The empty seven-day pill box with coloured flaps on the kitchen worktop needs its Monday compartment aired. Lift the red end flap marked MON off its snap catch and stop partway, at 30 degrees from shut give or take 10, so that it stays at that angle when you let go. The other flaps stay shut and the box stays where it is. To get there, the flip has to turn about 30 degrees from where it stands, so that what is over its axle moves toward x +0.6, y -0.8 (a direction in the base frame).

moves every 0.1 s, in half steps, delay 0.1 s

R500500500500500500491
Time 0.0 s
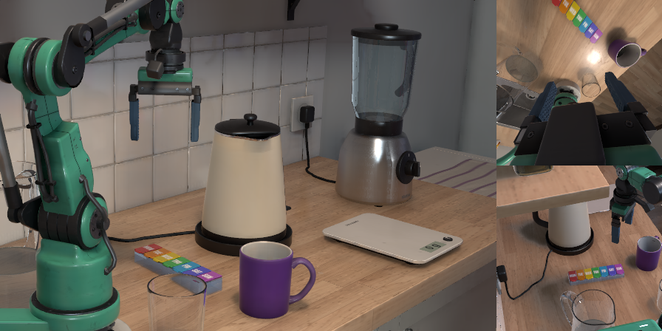C516 R474580540500600500600500508076

R498502513498508501500
R495504535495518504500
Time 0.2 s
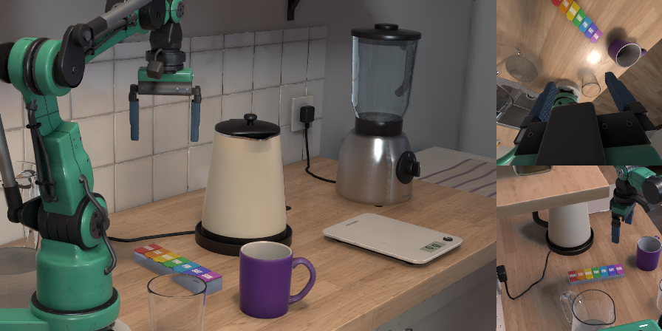C516 R474580541500600500600500507076

R491514558491530505500
R487528572489540506500
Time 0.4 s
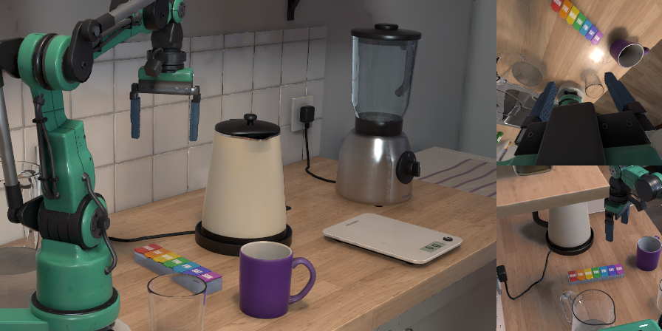C516 R473582547498600496600502495067

R484544575487546506500
R481554568486546507500
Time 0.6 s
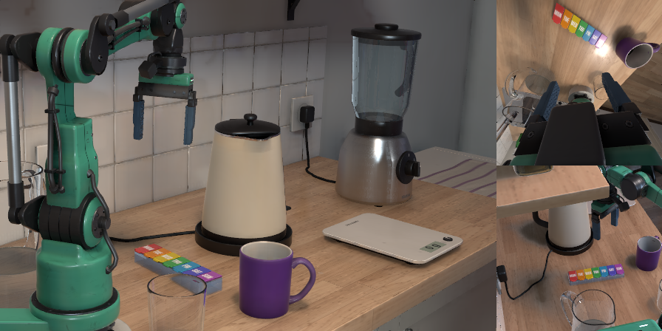C516 R472586555495600492597504478067

R481566560485544505500
R482574551487540505500
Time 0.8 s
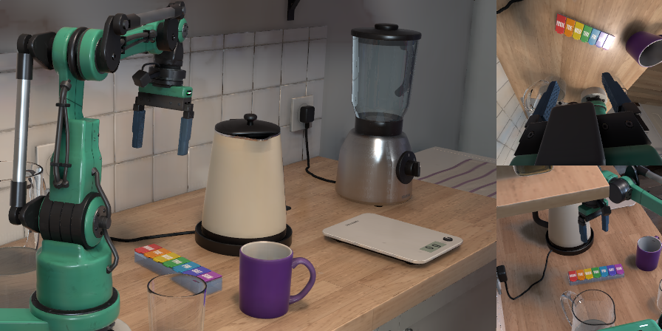C516 R469593562491599487592504462067

R483580542488538502500
R484586533486538503500
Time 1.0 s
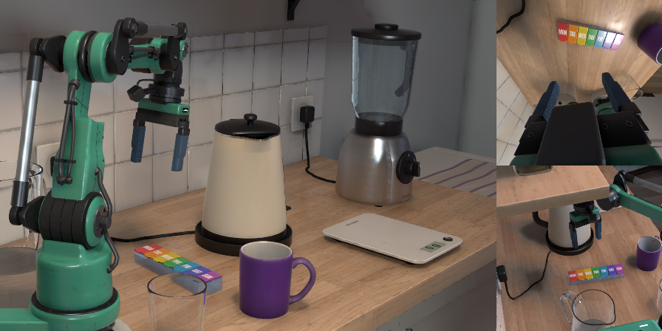C516 R467602567488598484586502449067

R487588524485534501500
R489590518487532500500
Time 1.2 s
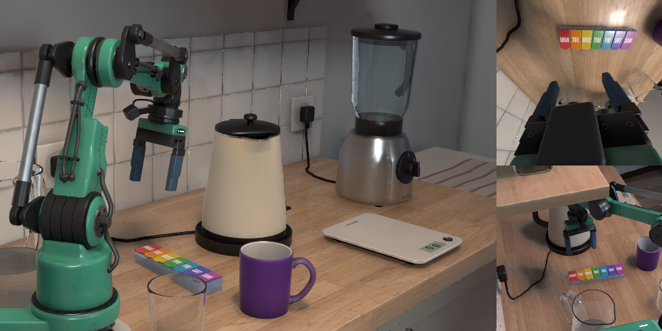C516 R466611569485597480579500438067

R494580513489528500500
R498560505492520501500
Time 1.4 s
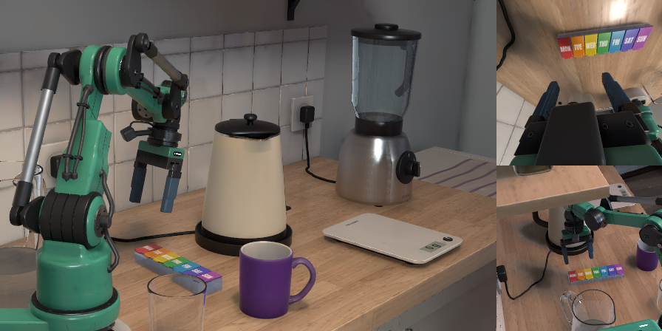C516 R465621571483596478571497430067

R499534503496510499500
R500514500
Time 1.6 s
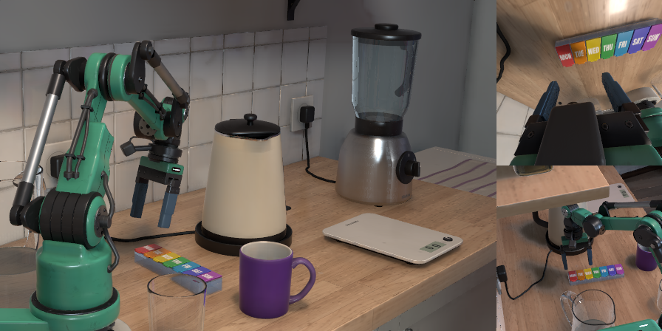C516 R465625571482596477568495427067

R500502500500500500500
hold
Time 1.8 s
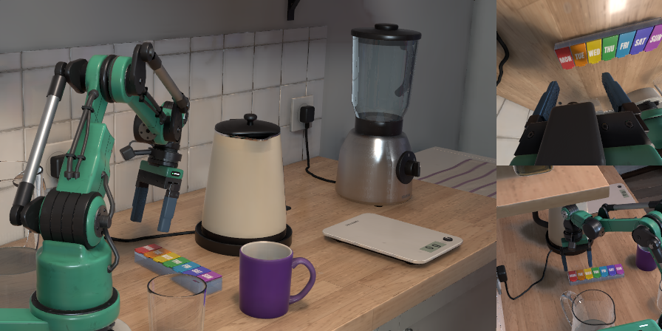C516 R465625571482596477568495427067

hold
R500500500
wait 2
R494512496
R491524493
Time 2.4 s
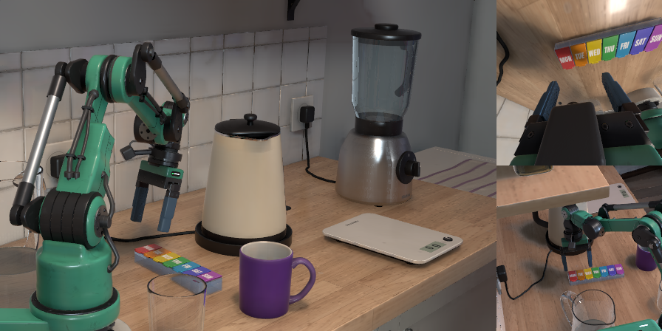C516 R465625571482596477568495427067

R491532493500502500500
R494534496
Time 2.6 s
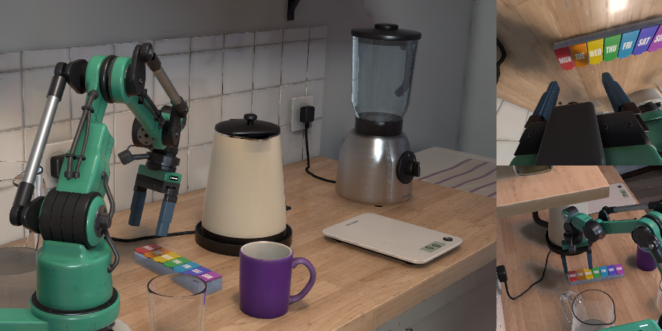C516 R464628570482596477568495427067

R499532496
R501530497
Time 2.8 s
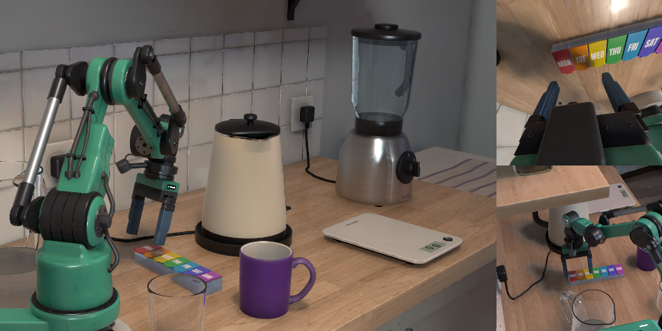C516 R463632570482596477567495426067

R502522499
R500516500
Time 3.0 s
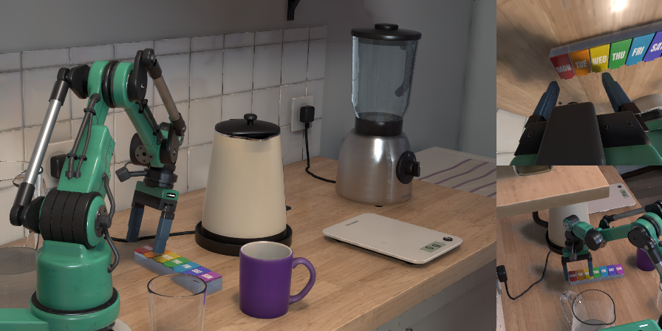C516 R463635569482596477567495426067

R500510500501500502500
R499510498503500503490
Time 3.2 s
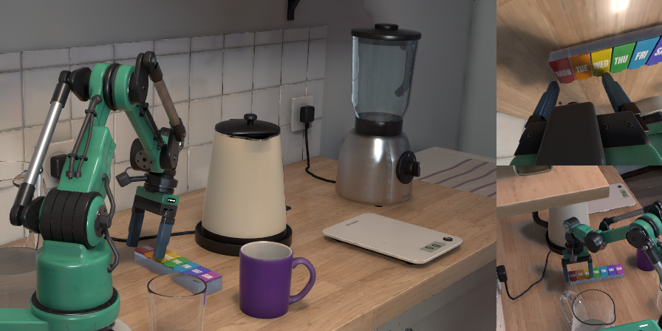C516 R463637569482596477567495426067

hold
R500510500
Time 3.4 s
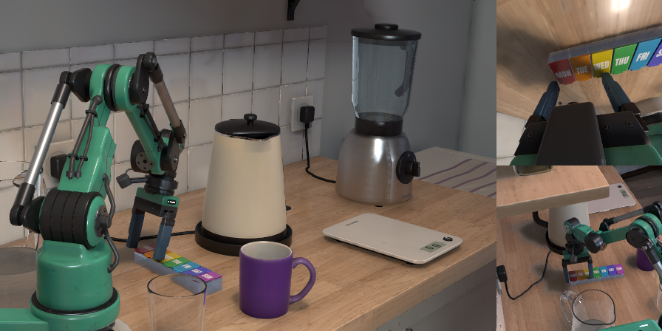C516 R463637569481596477567496426066

hold
hold
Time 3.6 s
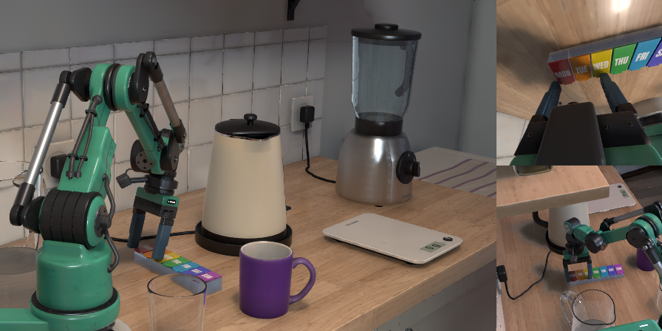C516 R463637569481596477567496426061

hold
R499510498506500504500
R499508498508500506506
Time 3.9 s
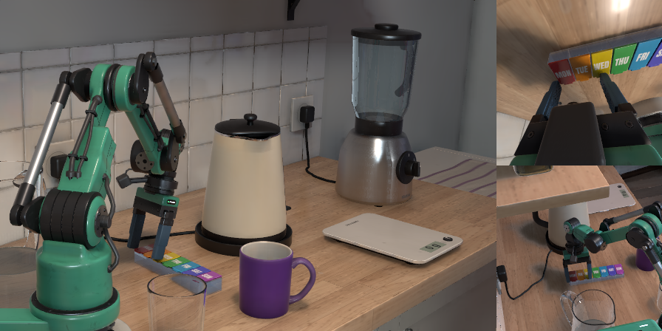C516 R463637569481596477567496426060

R500506500510500509500
R500506500510500511500
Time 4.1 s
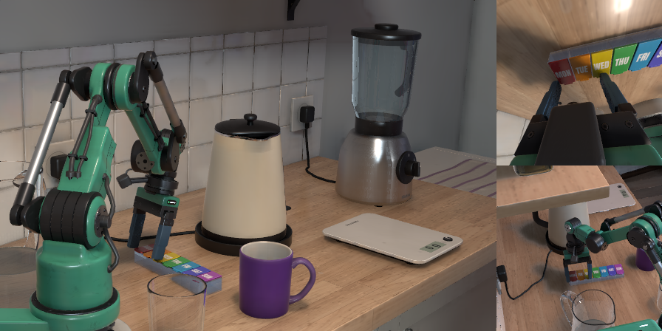C516 R463637569480596479567498426060

R500504500513502512500
R500504500515502512500
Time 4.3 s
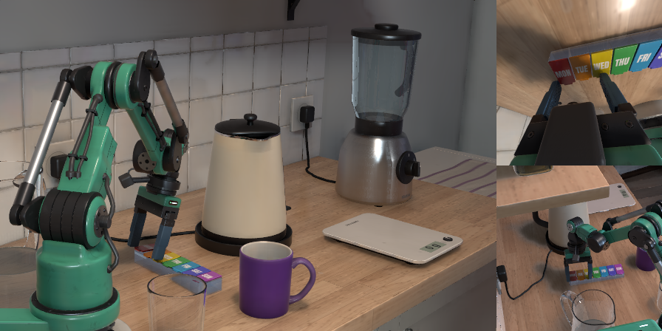C516 R463636569477596481567502426060

R500502500517504511500
R501502502517506513500
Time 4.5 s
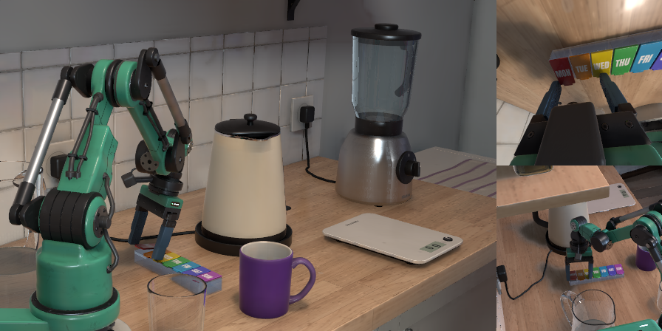C516 R463636569473595486566508425060

R501502502515506514500
R501502502512506511500
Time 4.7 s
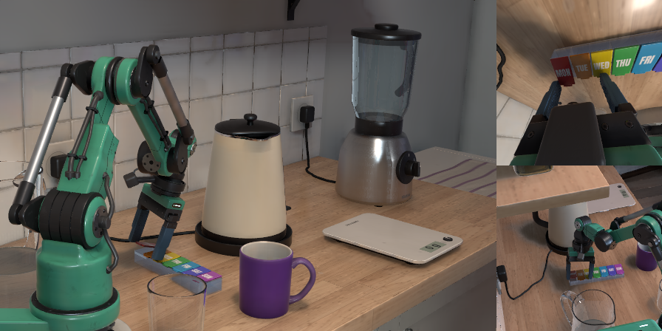C516 R464635570468594493564516424061

R501504502512506509500
R501504502509504507500
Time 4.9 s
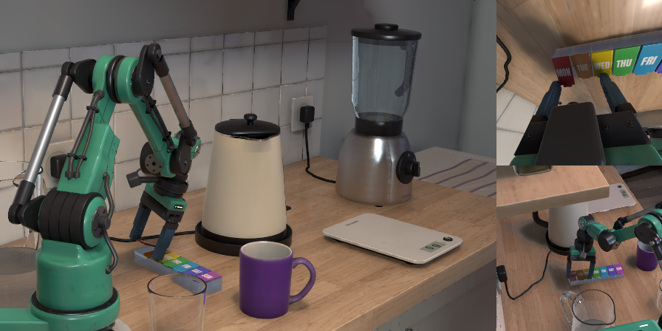C516 R464635570465594497561520424060

hold
hold
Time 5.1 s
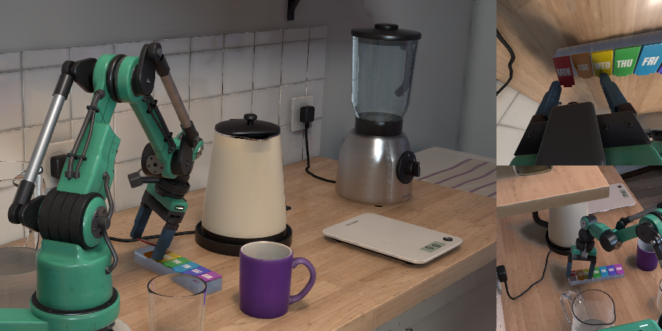C516 R464634570463593499560523423060

R500506500503500501510
R500504500503500501505
hold
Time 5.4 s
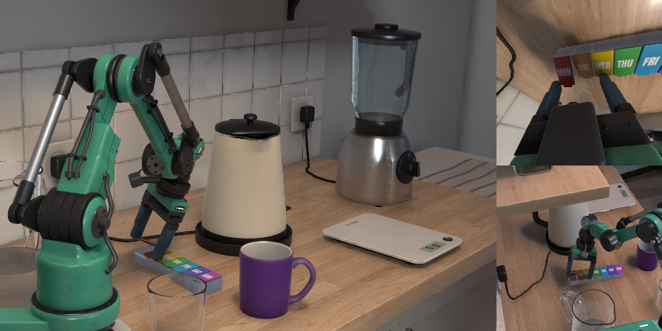C516 R464634570463593499560523423060

hold
R500498500
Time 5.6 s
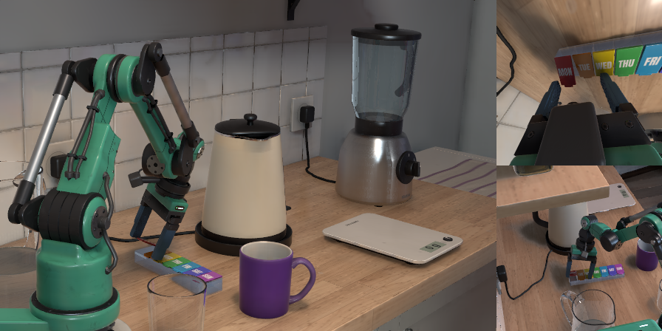C516 R464634570463593499560523423069

R499494503500500500500
R496484506
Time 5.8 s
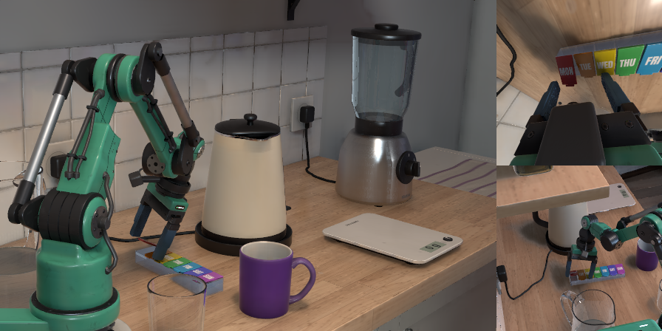C516 R464634570463593499560523423065

R494476506500500500511
R497460510
